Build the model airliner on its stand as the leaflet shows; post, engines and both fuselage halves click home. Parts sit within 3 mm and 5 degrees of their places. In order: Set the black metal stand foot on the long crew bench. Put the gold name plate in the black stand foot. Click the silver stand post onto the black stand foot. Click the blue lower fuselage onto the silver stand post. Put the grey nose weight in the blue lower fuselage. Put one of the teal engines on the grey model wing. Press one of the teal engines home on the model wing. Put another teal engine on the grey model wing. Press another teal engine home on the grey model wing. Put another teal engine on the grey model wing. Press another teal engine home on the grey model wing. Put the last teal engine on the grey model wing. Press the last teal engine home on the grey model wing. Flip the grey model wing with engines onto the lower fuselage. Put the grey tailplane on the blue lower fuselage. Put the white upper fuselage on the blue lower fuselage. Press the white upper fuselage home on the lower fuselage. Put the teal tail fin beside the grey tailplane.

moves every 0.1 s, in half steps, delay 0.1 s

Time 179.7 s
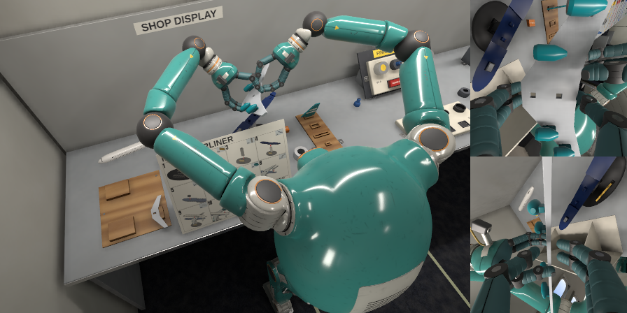C553 R518652443434569471574564483025t500478646i512520646m488520647e630624446 L507659431571568480570429506078t500549645i512454646m488454646e446633372

R482518492
R487512495
R495506497
R498502499
hold
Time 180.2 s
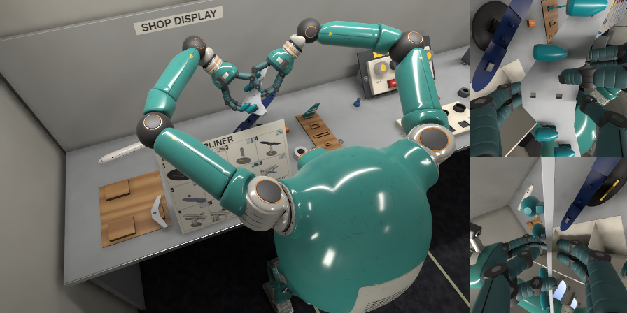C553 R514656441434569471574564483025t500478646i512521646m488520647e626626447 L507659431571568480570429506078t500549645i512454646m488454646e446633372

R500500500t500504500i500496500m500496500
Rt500505500m500495500
Rt500505500i500495500m500495500
Rt500505500i500495500m500495500
Rt500505500i500496500m500495500
Rt500505500i500495500m500495500
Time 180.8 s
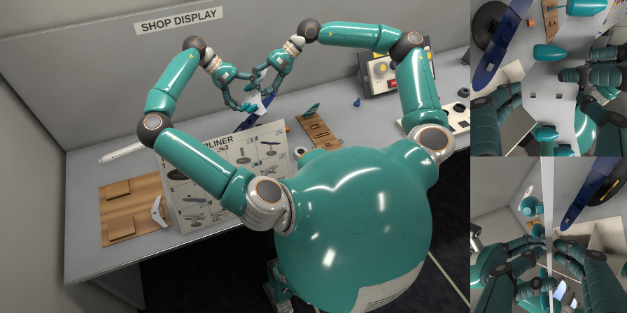C553 R514656441434569471574565483014t500484646i512515646m488515647e626626447 L507659431571568480570429506078t500549645i512454646m488454646e446633372

Rt500505500i500495500m500495500
Rt500505500i500495500m500495500
Rt500505500i500495500m500495500
Rt500501500i500495500m500499500
Rt500508496i500495497m500494497
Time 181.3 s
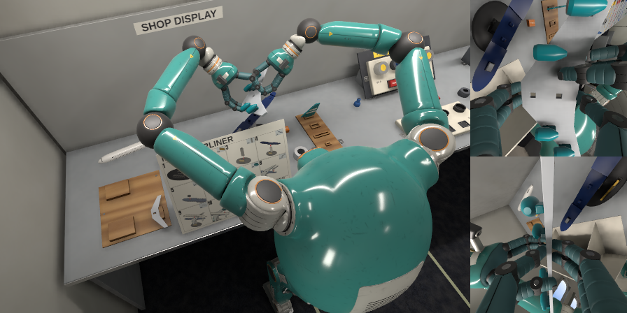C553 R514656442433569471574565483003t500489646i512510647m488510647e626626447 L507659431571568480570429506078t500549645i512454646m488454646e446633372

Rt500522488i500484492m500483491
Rt500533478i500476486m500474485
Rt500535475i500473484m500472483
hold
Rt500533476
Rm500472484
Ri500472484
hold
Lt500477498i500518499m500519499
Lt500492500i500506500m500506500
Lt500501500i500499500m500499500
Lt500502500i500498500m500498500
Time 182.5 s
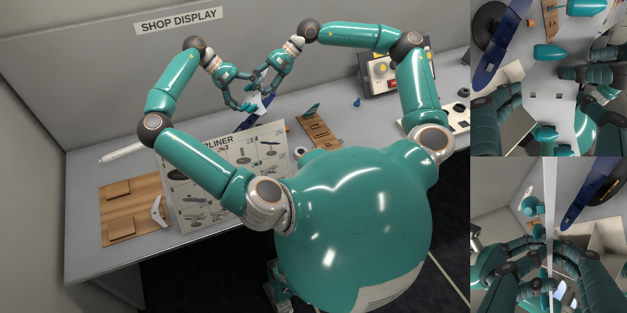C553 R514656441434569471574564483000t500492645i512508646m488508646e626626447 L507659431571568480570429506080t500551645i512453647m488453647e446633372

Lt500503500i500497500m500497500
Lt500503500i500496500m500496500
Lt500506500i500493500m500493500
Lt500504500
Lt500502500
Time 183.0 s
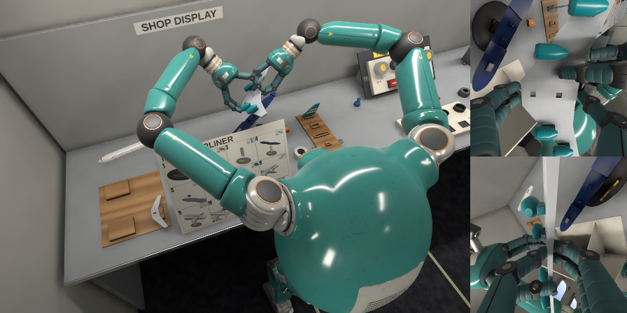C553 R514656442434569471574564483000t500492644i512508646m488508646e626626447 L507659431571568480570429506092t500556645i512447647m488447647e446633372

hold
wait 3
L492492502
L482484504
L473472508
L467468507t500493500i500504500m500504500
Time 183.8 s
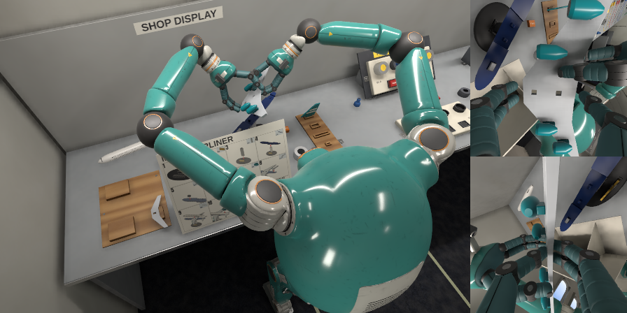C553 R514656442434569471574565483000t500492644i512508646m488508646e626626447 L505657431571568481570429506095t500557645i512445647m488445647e446632372

L465474492498498504500t500485500i500512500m500512500
L464482471495494509500t500487500i500512500m500512500
Rt500532477m500471483 L455482448493490517500i500512500m500512500
R501500498 L446480432492486523500i500512500m500512500
R502504501496504500500 L440482422491482525500t500498500i500512500m500512500e474470419
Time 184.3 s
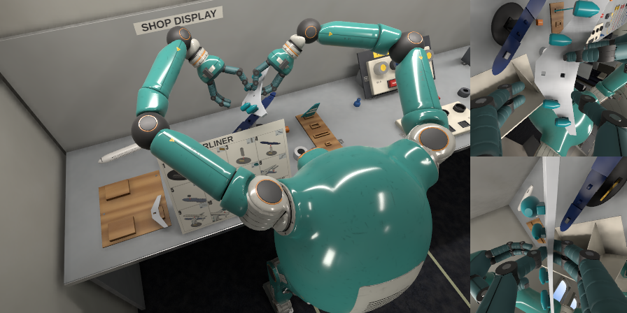C553 R514656442434569471574565483000t500492644i512508646m488508646e626626447 L495651426567572481574434511070t500544646i512456647m488456646e444628366

R503510506487508499500 L436486417492480527500t500496500i500512500m500512500e476470407
R507514508479512497500 L434494416491478529500t500490500i500512500m500512500
R508520511474516497500 L433504415491478529500t500488500i500511500m500511500
R508518511470518497500 L433510418492478527500t500488500i500505500m500505500
R509518509468520496500 L433516418495478527500t500488500i500505500m500505500
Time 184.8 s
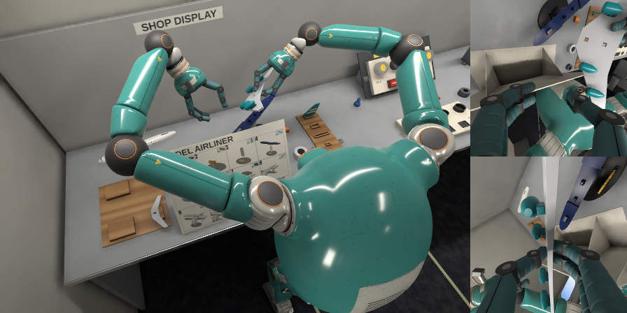C553 R515659443432565468573560468000t500492644i512508646m488508646e628629447 L477649404550586487584456531044t500535646i512473647m488473647e438622342

R507516508466520495500 L431522419495478527500t500494499i500506499m500505499
R505516507466518495500 L429524422495478525500t500497500i500502500m500502500
R507516508466516495500 L427526426496480523500t500494499i500504499m500504499
R507514508466516495500 L427528426497480521500t500486496i500509497m500509497
R505512507467516493500 L429534427500480521500t500498500i500501500m500501500
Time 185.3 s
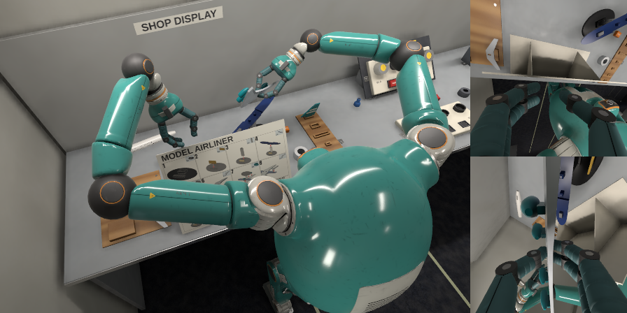C553 R517664445428557460567542439000t500492644i512508646m488508646e631635448 L458655383531595492583477550028t500524645i512479646m488479646e437624317

R503512506467516493500 L429540429500482521500t500503501i500497501m500497501
R504512505465514492500 L433548431498482520500
R503514506465514492500 L437556436499482518500e527512426
R503512506465514492500 L441566440502484517500e529514431
R504512505465512492500 L448578444503484515500e532510438
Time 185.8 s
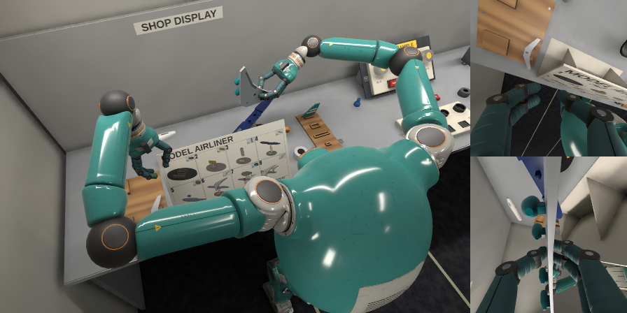C553 R518667447425548454559516421000t500492644i512508646m488508646e632640449 L439667364515599495576491565026t500522645i512479646m488479646e443626295

R504512502466512491500 L458588452501486514500e530506450
R503512504465512490500 L466594463502488513500
R502508505465510490500 L476598473503488511500
R503510504465510490500 L484600480503490511500
R501510503465510490500 L491594488502494508500
